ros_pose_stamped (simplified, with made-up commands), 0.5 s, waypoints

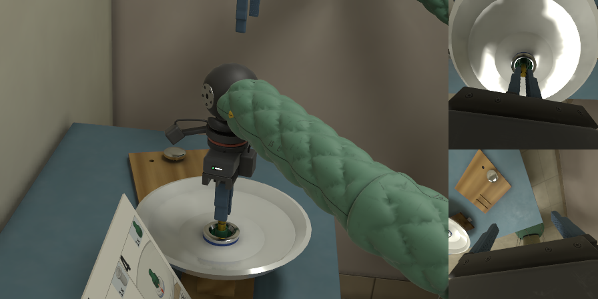R 686 -47 313, 0 0 -100, 0 -100 0, 110. L 601 431 139, 0 1 -100, 0 -100 -1, 12. Camera 382 1385 765, 20 -86 -47, -96 -26 6
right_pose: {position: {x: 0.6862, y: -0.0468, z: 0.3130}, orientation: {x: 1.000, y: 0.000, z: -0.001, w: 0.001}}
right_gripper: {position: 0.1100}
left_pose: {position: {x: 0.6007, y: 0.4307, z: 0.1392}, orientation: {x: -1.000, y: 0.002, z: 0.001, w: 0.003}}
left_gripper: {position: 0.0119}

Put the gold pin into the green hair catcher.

right_pose: {position: {x: 0.6862, y: -0.0469, z: 0.3132}, orientation: {x: 1.000, y: 0.000, z: 0.000, w: 0.001}}
left_pose: {position: {x: 0.6005, y: 0.4309, z: 0.1220}, orientation: {x: -1.000, y: 0.002, z: 0.001, w: 0.003}}
left_gripper: {position: 0.0003}
